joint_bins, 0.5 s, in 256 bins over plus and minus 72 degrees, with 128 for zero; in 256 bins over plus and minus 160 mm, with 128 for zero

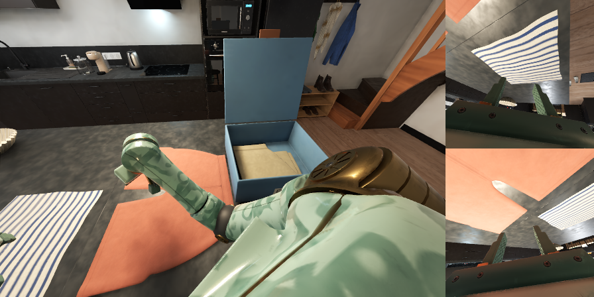R joints 29 -8 -19 108 37 -121 48, 531 -75 184, 60 13 -79, -22 98 0, 56. L joints 28 2 -4 113 38 -127 58, 534 255 189, 60 13 -79, -22 98 0, 56. Torso joints 456. Base. Head -45 42. Camera 91 -59 590, 53 -52 -67, -71 -71 0

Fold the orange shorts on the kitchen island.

128 128 128 128 128 128 128 129 128 128 128 128 128 128 128 129 128 141 149 115 128 128
